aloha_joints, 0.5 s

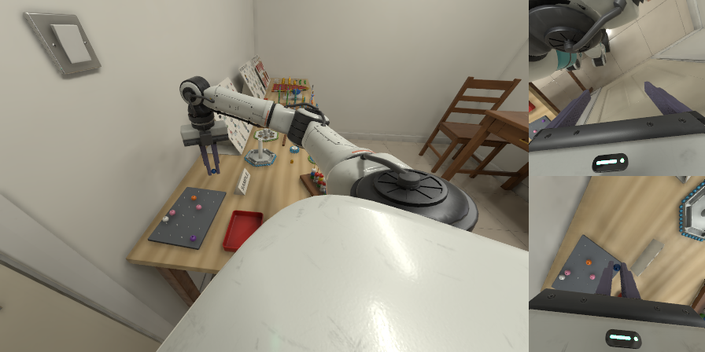R joints 75 57 -62 78 -101 103 60, 517 -417 102, 1 0 -100, -66 -75 0, 17. L joints 21 116 29 136 -35 101 -126, 195 285 290, 0 0 -100, 0 100 0, 128. Torso joints 287. Base. Head -60 39. Camera 113 -74 487, 39 -67 -64, -87 -50 0
[0.358, 2.033, 0.504, 2.378, -0.612, 1.762, -2.196, 1.00, 1.314, 0.989, -1.079, 1.368, -1.771, 1.803, 1.039, 0.13, 0.287, 0.000, 0.000, 0.000, -1.045, 0.688]

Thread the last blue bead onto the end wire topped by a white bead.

[0.359, 2.033, 0.504, 2.379, -0.612, 1.762, -2.196, 1.00, 1.227, 1.360, -1.010, 1.624, -1.627, 1.798, 0.957, 0.11, 0.287, 0.000, 0.000, 0.000, -1.045, 0.688]
